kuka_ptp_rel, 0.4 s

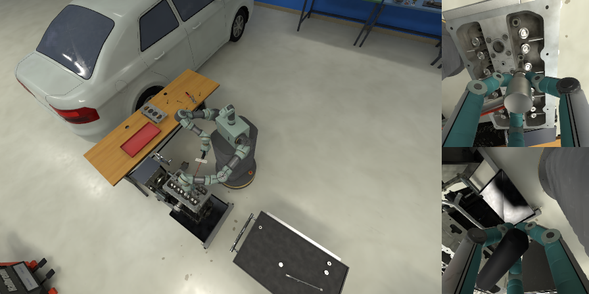R joints 126 12 -117 140 108 -69 14, 326 -50 946, 20 0 -98, -60 79 -13, 4, tips 0 -10 146, 8 5 147, -9 5 146. L joints 92 20 -69 59 125 -135 -57, 648 191 1017, 9 4 -100, 79 60 9, 15, tips 0 24 145, 12 -4 146, -9 -3 145. Torso joints 320. Base. Camera 617 780 2515, -25 -43 -87, -78 62 -9

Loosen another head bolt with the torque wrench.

R: PTP_REL {A1 -2.46, A2 -0.33, A3 -1.53, A4 0.01, A5 -4.02, A6 -0.15, A7 1.87}
R: GRIP(0.5)
L: PTP_REL {A1 -1.82, A2 -0.16, A3 0.74, A4 -0.15, A5 -2.72, A6 1.62, A7 -1.53}
L: GRIP(27.1)
